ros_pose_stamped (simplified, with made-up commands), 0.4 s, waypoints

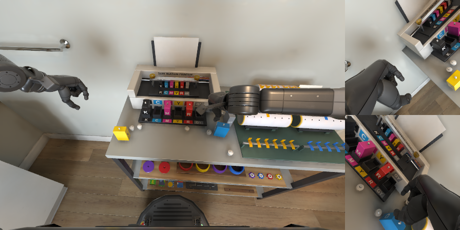R 438 -167 124, 6 -11 -99, 99 17 4, 23, tips 15 20 124, 15 73 126, 6 43 74, -10 40 66, -22 39 59. L 441 343 192, 0 -1 -100, -96 27 -1, 21, tips 15 -22 124, 15 -72 126, 7 -44 74, -10 -40 66, -21 -39 59. Base. Head 0 50. Camera 79 1 565, 62 0 -78, 0 -100 0
right_pose: {position: {x: 0.4384, y: -0.1670, z: 0.1239}, orientation: {x: 0.646, y: 0.761, z: -0.022, w: 0.058}}
right_gripper: {position: 0.0228}
right_thumb: {thumb_x: 0.0150, thumb_y: 0.0205, thumb_z: 0.1243}
right_index: {index_x: 0.0150, index_y: 0.0734, index_z: 0.1256}
right_middle: {middle_x: 0.0064, middle_y: 0.0431, middle_z: 0.0735}
right_ring: {ring_x: -0.0101, ring_y: 0.0403, ring_z: 0.0659}
right_little: {little_x: -0.0217, little_y: 0.0394, little_z: 0.0593}
left_pose: {position: {x: 0.4413, y: 0.3426, z: 0.1921}, orientation: {x: 0.606, y: -0.795, z: 0.004, w: 0.001}}
left_gripper: {position: 0.0209}
left_thumb: {thumb_x: 0.0154, thumb_y: -0.0217, thumb_z: 0.1244}
left_index: {index_x: 0.0148, index_y: -0.0715, index_z: 0.1255}
left_middle: {middle_x: 0.0067, middle_y: -0.0437, middle_z: 0.0741}
left_ring: {ring_x: -0.0101, ring_y: -0.0403, ring_z: 0.0656}
left_little: {little_x: -0.0211, little_y: -0.0393, little_z: 0.0595}
base: {forward: 0.0000, left: 0.0000, turn_left: 0.000}
head: {pan: 0.001, tilt: 0.873}

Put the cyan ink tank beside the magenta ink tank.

right_pose: {position: {x: 0.4148, y: -0.2187, z: 0.1164}, orientation: {x: 0.780, y: 0.625, z: 0.003, w: 0.004}}
right_gripper: {position: 0.0224}
right_thumb: {thumb_x: 0.0150, thumb_y: 0.0207, thumb_z: 0.1243}
right_index: {index_x: 0.0149, index_y: 0.0732, index_z: 0.1256}
right_middle: {middle_x: 0.0064, middle_y: 0.0432, middle_z: 0.0737}
right_ring: {ring_x: -0.0101, ring_y: 0.0403, ring_z: 0.0660}
right_little: {little_x: -0.0211, little_y: 0.0395, little_z: 0.0584}
left_pose: {position: {x: 0.4408, y: 0.3421, z: 0.1924}, orientation: {x: 0.606, y: -0.795, z: 0.004, w: 0.001}}
left_gripper: {position: 0.0206}
left_thumb: {thumb_x: 0.0156, thumb_y: -0.0216, thumb_z: 0.1245}
left_index: {index_x: 0.0148, index_y: -0.0713, index_z: 0.1255}
left_middle: {middle_x: 0.0066, middle_y: -0.0439, middle_z: 0.0742}
left_ring: {ring_x: -0.0102, ring_y: -0.0405, ring_z: 0.0652}
left_little: {little_x: -0.0215, little_y: -0.0393, little_z: 0.0596}
